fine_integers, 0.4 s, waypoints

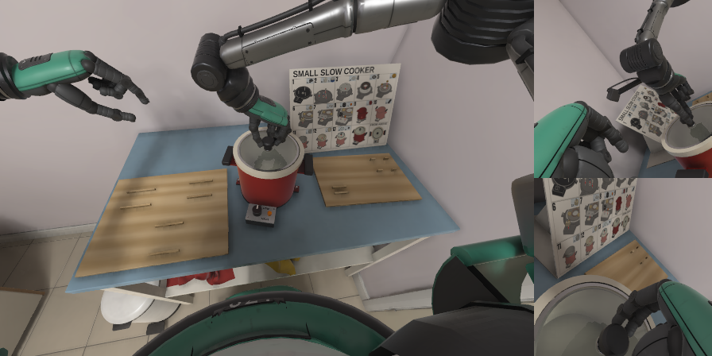R 458 -77 210, 0 0 -100, 20 -98 0, 28, tips 15 25 124, 25 69 126, 6 66 125, -10 41 57, -22 42 51. L 459 189 325, 21 -55 -81, -27 76 -59, 17, tips 15 -25 124, 15 -69 125, 7 -44 74, -10 -40 66, -22 -39 59. Base. Head -9 48. Camera 102 -13 513, 61 -10 -79, -16 -99 1
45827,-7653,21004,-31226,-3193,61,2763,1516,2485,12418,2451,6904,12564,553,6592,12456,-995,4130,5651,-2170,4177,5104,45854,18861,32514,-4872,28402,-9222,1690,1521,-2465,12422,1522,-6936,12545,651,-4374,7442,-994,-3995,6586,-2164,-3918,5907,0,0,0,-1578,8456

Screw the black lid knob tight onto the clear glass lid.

46138,-7443,21087,-31207,-3468,85,2901,1417,2380,12418,2447,7037,12573,552,6694,12458,-992,4051,5631,-2132,4180,5084,45874,18889,32488,-4875,28403,-9229,1647,1518,-2474,12422,1514,-6915,12540,646,-4385,7463,-998,-3988,6589,-2144,-3920,5910,6,6,3,-1574,8457
